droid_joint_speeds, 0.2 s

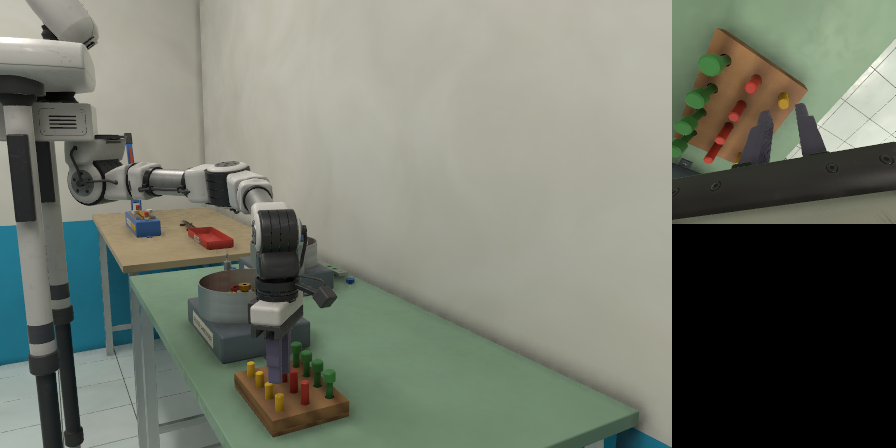R joints 37 92 99 58 84 83 121, 514 -608 915, 0 -1 -100, -57 -82 1, 27. Torso joints 688. Base. Camera 312 -1386 1290, 35 92 -17, 94 -35 1

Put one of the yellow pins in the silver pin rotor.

[0.01, -0.13, 0.07, -0.03, 0.07, -0.12, 0.01, 0.76, 0.001, 0.000, 0.000, 0.00]
